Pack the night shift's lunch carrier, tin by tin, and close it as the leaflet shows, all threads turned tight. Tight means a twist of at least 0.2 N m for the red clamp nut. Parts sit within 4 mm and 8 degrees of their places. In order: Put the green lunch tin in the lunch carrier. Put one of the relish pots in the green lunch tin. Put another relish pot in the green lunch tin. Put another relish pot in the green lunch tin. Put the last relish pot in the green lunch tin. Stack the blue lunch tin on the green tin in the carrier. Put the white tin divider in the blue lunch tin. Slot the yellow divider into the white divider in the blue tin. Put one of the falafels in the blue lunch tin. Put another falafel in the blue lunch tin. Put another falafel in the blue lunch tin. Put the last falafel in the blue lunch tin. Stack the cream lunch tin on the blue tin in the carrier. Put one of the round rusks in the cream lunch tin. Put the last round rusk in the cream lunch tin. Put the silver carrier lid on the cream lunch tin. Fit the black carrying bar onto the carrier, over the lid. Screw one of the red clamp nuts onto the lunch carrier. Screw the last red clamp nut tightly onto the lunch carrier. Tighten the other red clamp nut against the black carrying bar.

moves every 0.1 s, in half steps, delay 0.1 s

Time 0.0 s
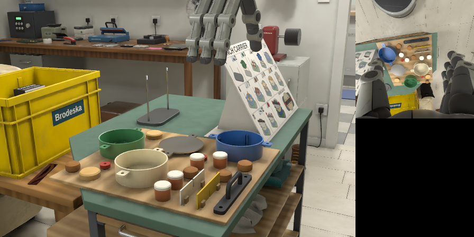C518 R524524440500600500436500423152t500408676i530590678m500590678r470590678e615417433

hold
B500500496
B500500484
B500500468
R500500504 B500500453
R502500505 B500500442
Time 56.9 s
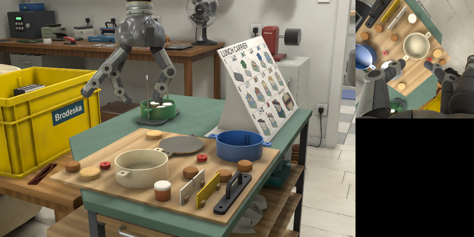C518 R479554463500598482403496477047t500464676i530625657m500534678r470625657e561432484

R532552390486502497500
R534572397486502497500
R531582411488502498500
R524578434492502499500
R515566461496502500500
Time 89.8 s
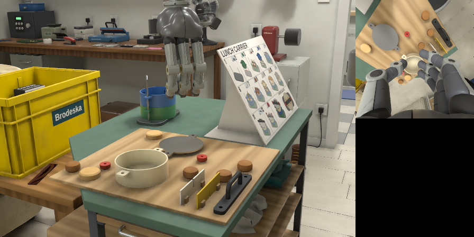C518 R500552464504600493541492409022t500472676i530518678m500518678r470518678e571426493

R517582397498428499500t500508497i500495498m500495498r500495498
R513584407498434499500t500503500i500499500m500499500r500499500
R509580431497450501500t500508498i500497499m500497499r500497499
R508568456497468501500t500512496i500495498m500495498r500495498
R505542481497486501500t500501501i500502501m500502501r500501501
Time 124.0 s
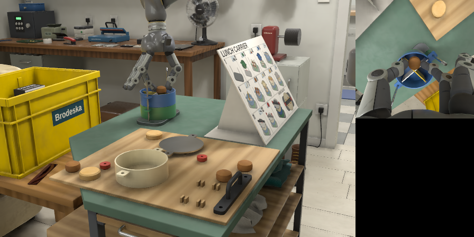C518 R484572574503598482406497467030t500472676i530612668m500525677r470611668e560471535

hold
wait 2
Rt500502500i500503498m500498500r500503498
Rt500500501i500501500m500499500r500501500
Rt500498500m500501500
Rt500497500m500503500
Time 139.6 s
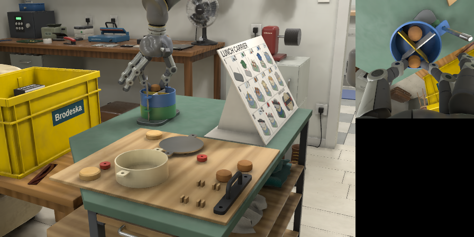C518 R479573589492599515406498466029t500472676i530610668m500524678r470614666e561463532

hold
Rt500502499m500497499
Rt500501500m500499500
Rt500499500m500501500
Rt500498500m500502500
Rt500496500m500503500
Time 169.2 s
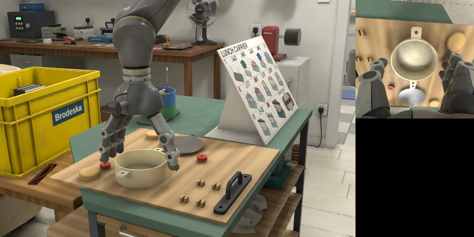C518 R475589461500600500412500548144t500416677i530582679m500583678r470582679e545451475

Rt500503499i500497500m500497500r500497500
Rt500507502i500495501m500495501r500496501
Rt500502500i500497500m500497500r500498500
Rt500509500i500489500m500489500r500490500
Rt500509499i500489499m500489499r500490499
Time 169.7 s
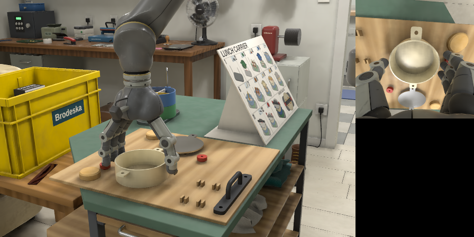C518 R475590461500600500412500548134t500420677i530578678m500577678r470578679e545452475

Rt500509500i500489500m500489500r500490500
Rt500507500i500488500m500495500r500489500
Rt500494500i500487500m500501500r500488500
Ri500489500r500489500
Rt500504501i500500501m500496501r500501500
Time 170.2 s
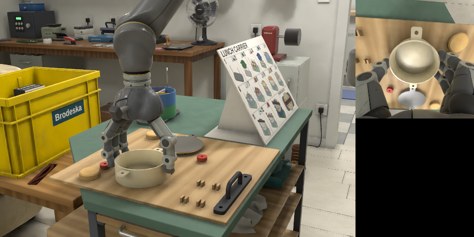C518 R475590461500600500412500548123t500423676i530561678m500570678r470561678e545452475

Rt500519502i500500501m500491501r500502500
R500500500502500501500t500530502i500496500m500486501r500498500
Rt500527501i500491500m500487501r500492500
Rt500527500i500485499m500481500r500487500
Rm500480501r500486500
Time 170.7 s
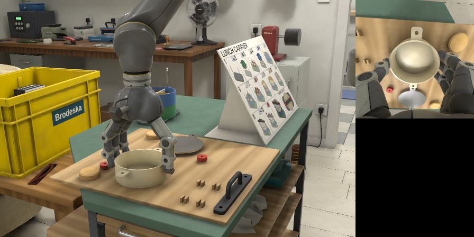C518 R475590461500600500412500548118t500428677i530563678m500570678r470563678e545452475

Rt500525500
Ri500486500m500481501
R500498500
R500490500
R501480503
R502466507
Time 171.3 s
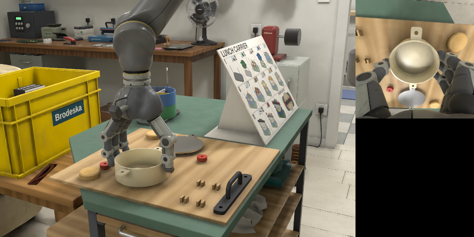C518 R475588461500600501412499548118t500427676i530562678m500569678r470561678e545450475

R501456515
R501454539
R501458566
R499452594
R501444613498498499500
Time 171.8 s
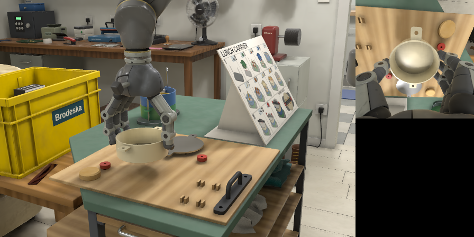C518 R475576475499600501412499548118t500427676i530562678m500569678r470561678e551443482

R502440622
R500440626500498500500
R500440626
R503440625501498498500
R503438625
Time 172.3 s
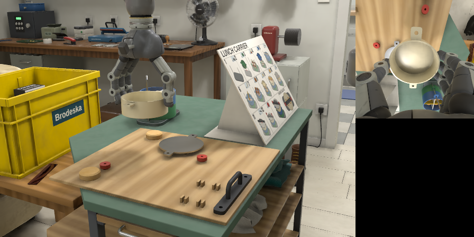C518 R476560510500600500411500545118t500427676i530562678m500569678r470561678e559438497

R501440624
R500444626
R500450626500498500500
R500462626
R500476626502498501500
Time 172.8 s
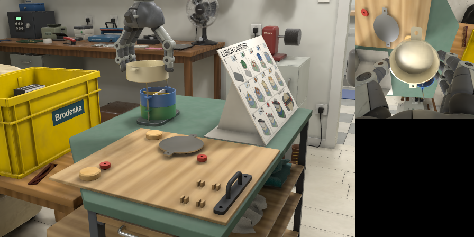C518 R476545545500600499410500544118t500427676i530562678m500569678r470561678e562441511

R500488626
R503496625
R501500618500498500500
R500500603
R500500575
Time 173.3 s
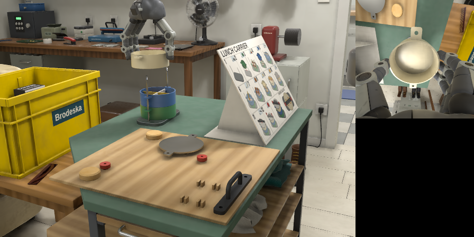C518 R476544577500600499410500543118t500427676i530562678m500569678r470561678e558458525

R501500549
R500502523
R497506507
R498504499
hold
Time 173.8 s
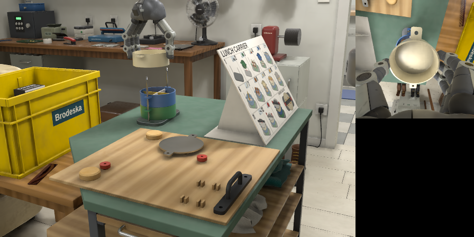C518 R476545584500600500410500543118t500427676i530562678m500569678r470561678e557465528

hold
R500498500
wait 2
R513510494
R526524488502498501500
R526536488
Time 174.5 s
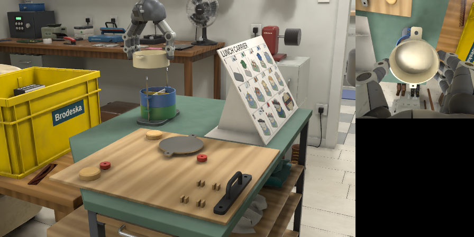C518 R478547583500600500410500543118t500427676i530562678m500569678r470561678e559460528

R518544492e512490507
R508546496e505506510
R503538499
R502524501
R500516500
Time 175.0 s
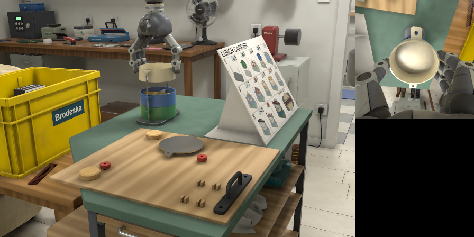C518 R481558582500600501409499542118t500427676i530562678m500569678r470561678e560460529

R500510500
R500506500
R500502500
R500500500
hold
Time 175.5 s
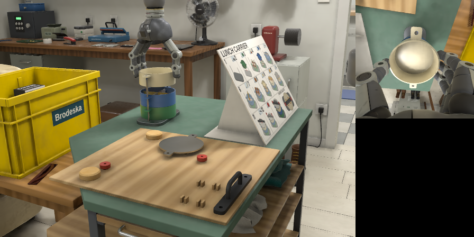C518 R481561582500600501409499542118t500427676i530562678m500569678r470561678e560461529

hold
R500504500
R500510500
R500510500
R502508501
R502508501
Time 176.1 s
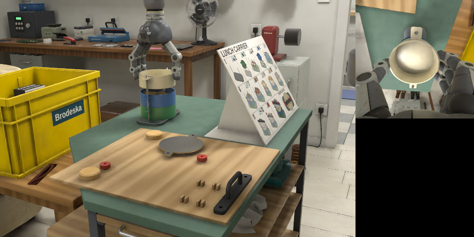C518 R481563582499600501409499542118t500427676i530562678m500569678r470561678e559462530

R500506500
R500504500
hold
hold
R500498500
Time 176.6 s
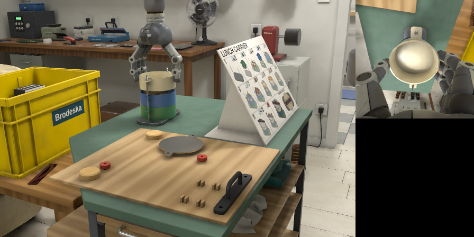C518 R481564582499600501409499542118t500427676i530562678m500569678r470561678e559463530

hold
hold
R500506500
R500514500
R500516500
R500510500
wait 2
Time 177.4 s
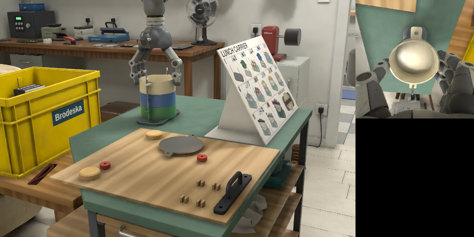C518 R481567582500600501409499542118t500427676i530562678m500569678r470561678e559464530

R500502500t500519501i500494500m500484501r500495501
Rt500507503i500504501m500493503r500506501
Rt500492503i500532498m500502503r500537495
Rt500479499i500549489m500517501r500553486
Rt500481499i500548483m500515500r500548483
Rt500490499i500528486m500512499
Ri500516489m500509498r500514489
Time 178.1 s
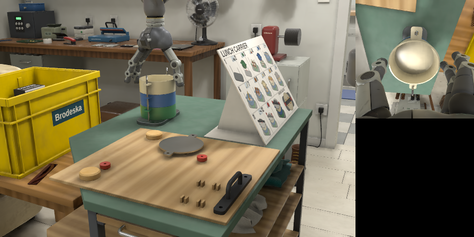C518 R481568582500600501409499542150t500410676i530610668m500584679r470614666e559464530

Rt500498500i500510492m500506499r500509493
Ri500508494
R501496498
R501488498
R498472493
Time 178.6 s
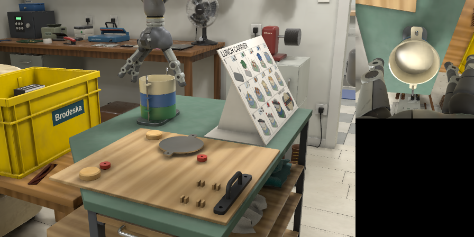C518 R481567582499600501409499542152t500407676i530625657m500591678r470625657e559463530

R494450483
R491438467
R490440453
R489458445t500509500m500492500
R487478442t500512500m500488500
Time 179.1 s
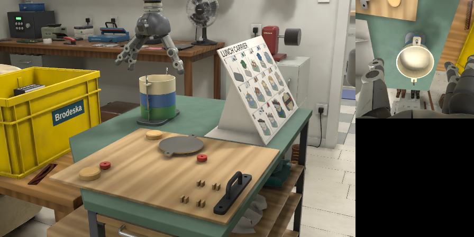C518 R479553573499600501409499542152t500407676i530625657m500590678r470625657e560453524

R491492439498502499500
R493498440t500508499m500490499
R495500438t500508499m500490499
R498500437t500507499m500489499
R501504439t500507499m500488500
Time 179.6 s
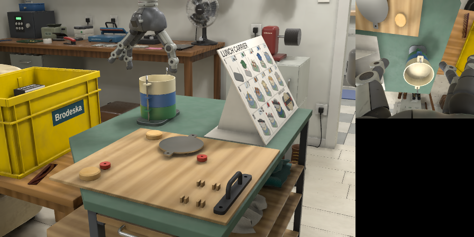C518 R477552557499600500410499543125t500423676i530625657m500572678r470625657e561446516

R503512439t500507499m500487500
R505530440t500507500m500487500
R508556439500502500500t500508500m500488500
R512576440t500508500m500488500
R513586443t500509500m500487500
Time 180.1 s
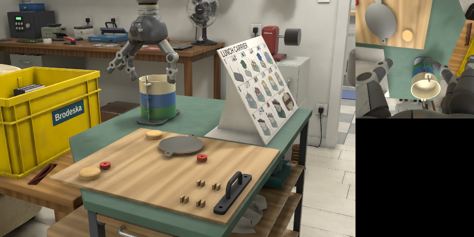C518 R478561540499600501410499544098t500432676i530625657m500554678r470625657e559443510

R511588453498500499500t500510500m500488500
R509584465t500510500m500495500
R507566481t500510500m500495500e485526507
R505542491t500510500e491518507
R501520496t500511500e496510505
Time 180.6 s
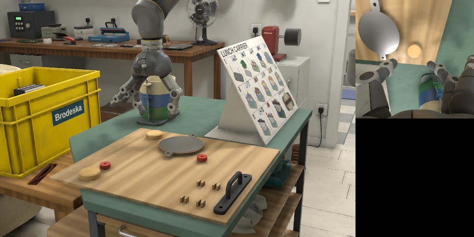C518 R481582530500600500410500544073t500445676i530625657m500542678r470625657e554450510

Rt500512500m500498500
Rt500502500i500499501m500494500r500499501
Rt500508499i500496504m500484497r500496503
Rt500501500i500499500m500499500r500499500
Rt500509499i500498501m500493499r500498501
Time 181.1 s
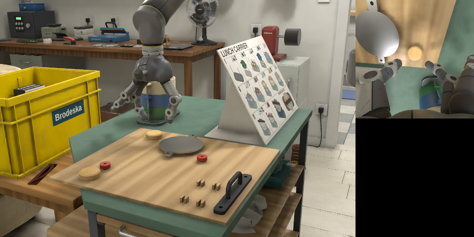C518 R481584530500600500410500544052t500456676i530623658m500531677r470622659e554451510

Rt500502500i500503497m500509501r500503497
Ri500503497
Ri500503497m500507501
R500506500i500503497
R498518499i500503497
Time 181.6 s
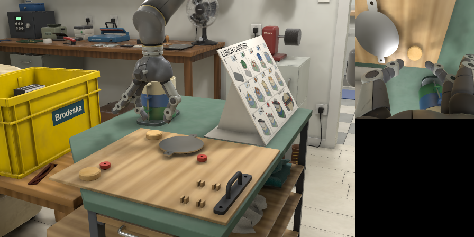C518 R481584530500600500410500544055t500459675i530618663m500538678r470624657e554451510

R498532499i500503497
R500544500
R500544500
R500534500i500505496
R500518500i500506495
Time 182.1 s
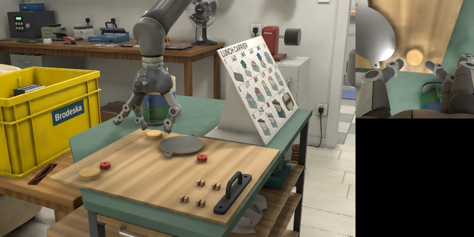C518 R480594530500600500410500544056t500459675i530615665m500539678r470624657e550457512

hold
Ri500505496
Rt500504500i500506494m500496500
Rt500511500m500488500
Rt500502500i500503497m500496499r500499501
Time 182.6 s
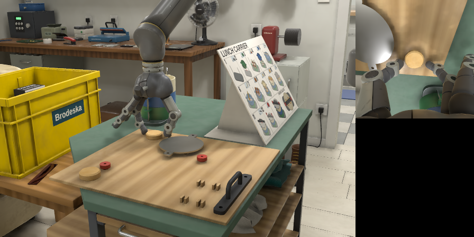C518 R481595530500600500410500544053t500460676i530622660m500537678r470624657e550458512

Rt500502500i500502498m500498500r500501500
Rt500501500m500498500
Rt500505499i500497503m500493499r500496503
Ri500494505m500491498r500493506
Rt500505499i500493506r500493506
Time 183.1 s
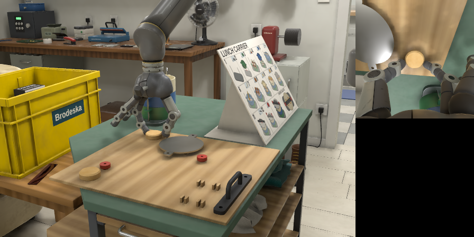C518 R481595530500600500410500544043t500465676i530623658m500531678r470623659e550458512

Ri500492506r500492506
Ri500492506m500494499r500492506
Ri500492506r500492506
Ri500492505r500492505
Rt500505499i500492505r500492505
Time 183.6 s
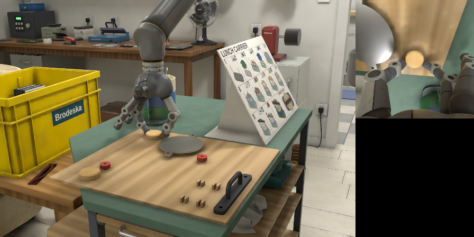C518 R481595530500600500410500544042t500465675i530612667m500530678r470612667e550458512

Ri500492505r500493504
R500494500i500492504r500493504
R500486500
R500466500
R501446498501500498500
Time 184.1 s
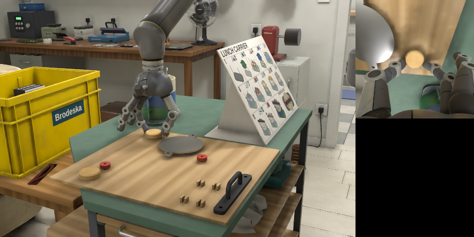C518 R480593530500600500410500544042t500466675i530600673m500530678r470602673e551455511

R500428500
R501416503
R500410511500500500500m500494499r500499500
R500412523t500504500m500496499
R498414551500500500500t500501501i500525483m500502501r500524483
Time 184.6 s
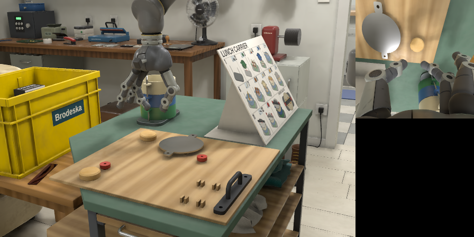C518 R481571531500600501410499544031t500470675i530600673m500524677r470600674e559443509

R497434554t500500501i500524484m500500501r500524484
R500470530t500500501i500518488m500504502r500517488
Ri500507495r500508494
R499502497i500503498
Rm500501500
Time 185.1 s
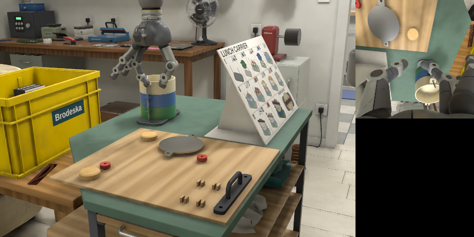C518 R480560539500600500410500544032t500471676i530624658m500526678r470624658e561441510

hold
Rt500493500m500507500
Rt500488500m500512500
hold
hold
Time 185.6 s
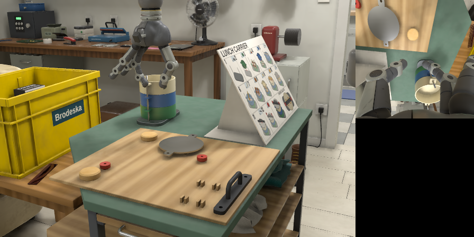C518 R480560539500600501410500544047t500464676i530625657m500534678r470624657e561442510

hold
hold
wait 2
R498494493
R494494481
R489516460
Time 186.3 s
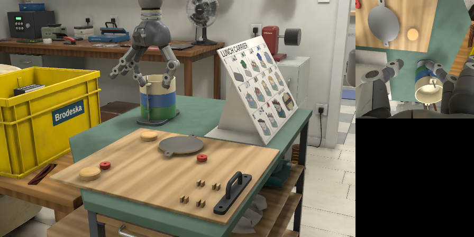C518 R480559538500600501410499544056t500459676i530625657m500539678r470624657e561441509

R486544446
R487570450498500499500
R491582467
R496580483
R500568494
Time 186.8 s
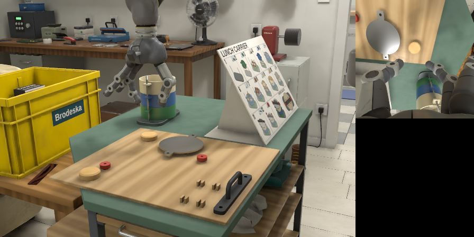C518 R477575527500600500410500544056t500459676i530625657m500539678r470624657e554449507

R501542498
R500520500
R500506500
R500502500
hold
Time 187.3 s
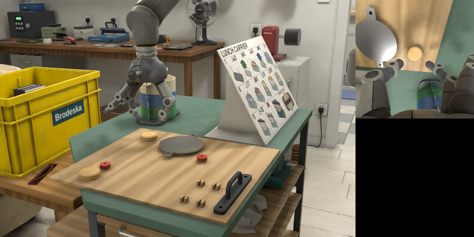C518 R477584526500600500410500544056t500459676i530625657m500539678r470624657e552453508

hold
hold
R501512503
R501524503
R500538500
R500546500
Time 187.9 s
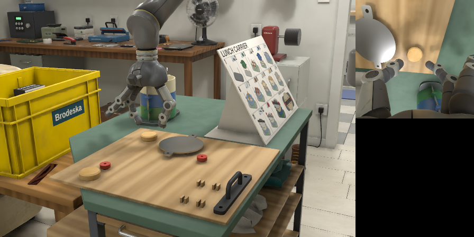C518 R477589527500600500410500544056t500459676i530625657m500539678r470624657e550456509

R500540500
R500526500
R500510500
hold
R500500500
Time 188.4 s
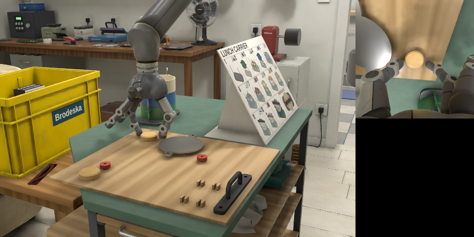C518 R477595526500600500410500544056t500459676i530625657m500539678r470624657e548459509

Rt500508500m500491500
Rt500501500m500497500
Rt500505499i500497502m500493498r500498502
Rt500505500i500500499m500495500r500500499
Rt500505500i500501499
Rt500500501m500501501
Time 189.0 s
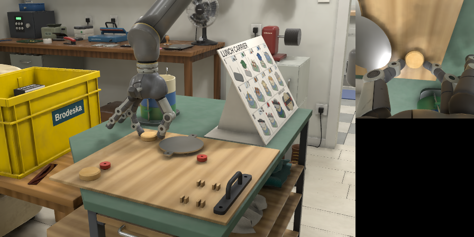C518 R477595526500600500410500544044t500465676i530623658m500532678r470621660e548459509

Rt500501500i500500501m500497499r500502498
Rt500504499i500493506m500493498r500499500
Rr500497503
Rt500506498i500491507m500492498r500495504
Rt500505499i500495504r500497503
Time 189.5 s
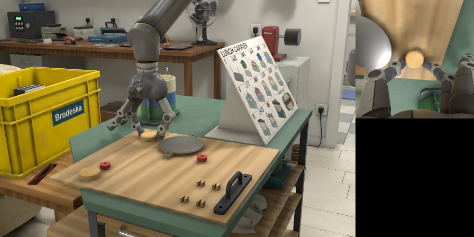C518 R477595526500600500410500544042t500465676i530614666m500531678r470616665e548459509

Rr500496503
Ri500500499
R500496500i500500499
R500492500
R500474500i500494504r500499500
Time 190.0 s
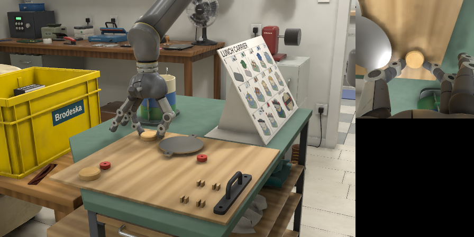C518 R477594526500600500410500544042t500465676i530611668m500531678r470611668e548459509

R502452501i500492505
R505426508
R514406520
R523396541i500497501
R534396564500500500500
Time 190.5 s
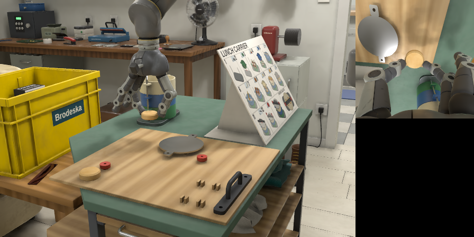C518 R479573531499600500410499544042t500465676i530602673m500531678r470605672e557446509

R536404582i500497501
R528412596500500500500
R516424606
R501438611500498500500
R487466610
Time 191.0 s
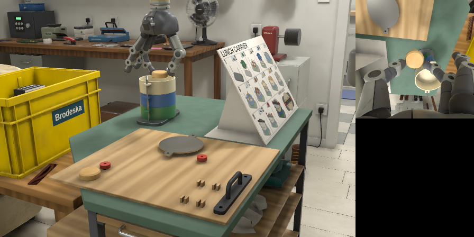C518 R485550558498600500410498543042t500465676i530600674m500530678r470605672e567440517

R475502602502500501500
R472532581
R476550553
R483548530
R491532512
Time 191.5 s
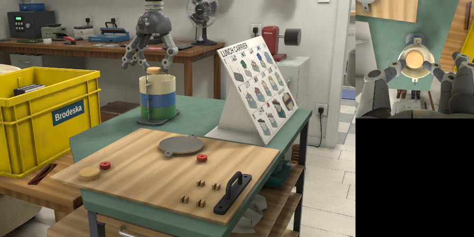C518 R479558577498600500410498543042t500465676i530600674m500530678r470605672e560457526

R497516501
hold
R500502500
hold
hold
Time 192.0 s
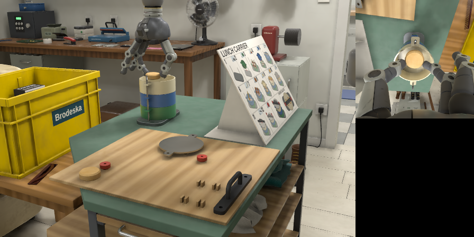C518 R479560577498600501410498543042t500465676i530600674m500530678r470605672e559458527

hold
R501508498
R501518498
R500526500
R500528500
R500522500
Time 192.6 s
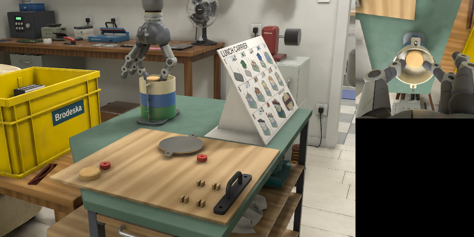C518 R479565577498600501410498543042t500465676i530600674m500530678r470605672e559460527

R500514500
R500506500
hold
hold
hold
R500498500t500503499m500496499r500503498
